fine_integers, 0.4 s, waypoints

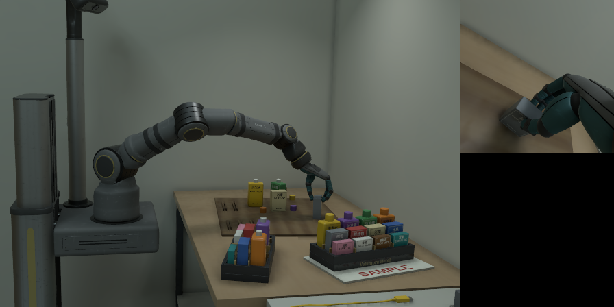R 664 -29 72, 5 7 -100, 92 -39 2, 21, tips 13 20 105, 18 54 105, 3 54 105. Base. Camera 70 -1605 470, 19 97 -16, 98 -19 2
66390,-2925,7242,-25859,-17188,-1273,2089,1254,2050,10475,1758,5373,10540,319,5424,10545,0,0,0

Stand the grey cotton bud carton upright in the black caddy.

65399,-3902,9639,-25858,-17188,-1270,506,1345,3085,10192,1769,4806,10328,368,5067,10412,4,10,-1
